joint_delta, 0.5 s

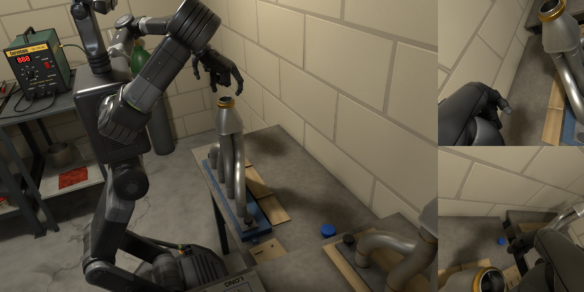R joints 137 19 -106 117 -76 99 -47, 353 -83 444, -1 -1 -100, 70 -71 0, 72, tips 15 3 124, 24 90 126, 6 90 126, -10 40 66, -21 39 60. L joints 134 68 -117 129 104 -56 13, 353 194 396, -3 0 -100, -69 72 2, 36, tips 15 -12 124, 15 -81 125, 6 -44 74, -10 -40 66, -21 -39 59. Torso joints 368. Base. Camera 69 -1062 876, 19 82 -53, 94 -31 -13

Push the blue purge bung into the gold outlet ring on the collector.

R450654422519355456375490t500509500i499496500m500495500r500500499l501500499 L501501500500501499499500t500500500i500500500m500500500r500500500l500500500 B500500500
